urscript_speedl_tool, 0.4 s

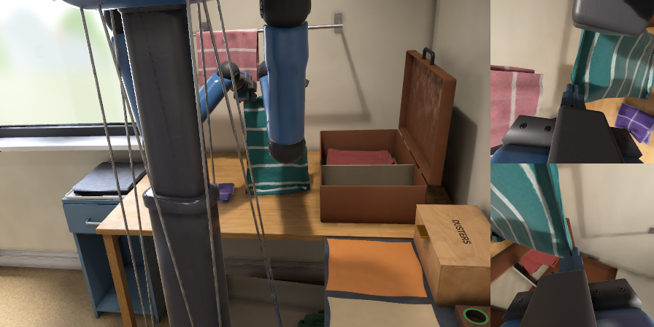R 144 374 1516, 38 56 74, 9 -82 57, 3. L -2 374 1539, 32 57 76, -9 82 -57, 2. Base. Camera 1516, -3 38 92, 100 8 0

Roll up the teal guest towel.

speedl(in_tool([-0.002, 0.104, 0.003, -0.19, 0.00, 0.06]), a=5) # right
rq_move(244) # right
speedl(in_tool([0.005, -0.103, 0.003, 0.19, 0.01, 0.03]), a=5) # left
rq_move(243) # left
set_base([0.000, 0.000, 0.000])
